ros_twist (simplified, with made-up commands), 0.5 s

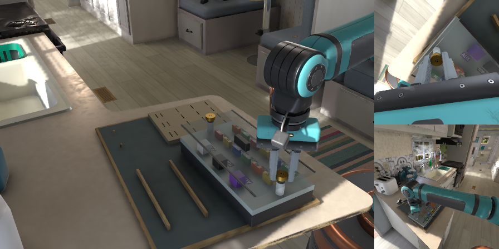R 759 -100 108, 0 0 -100, 57 -82 0, 23. Camera 1342 208 608, -61 -60 -51, -69 73 -3

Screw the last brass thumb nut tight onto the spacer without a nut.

twist: {linear: {x: 0.001, y: -0.001, z: 0.000}, angular: {x: 0.00, y: 0.00, z: -0.66}}
gripper: {position: 0.000}
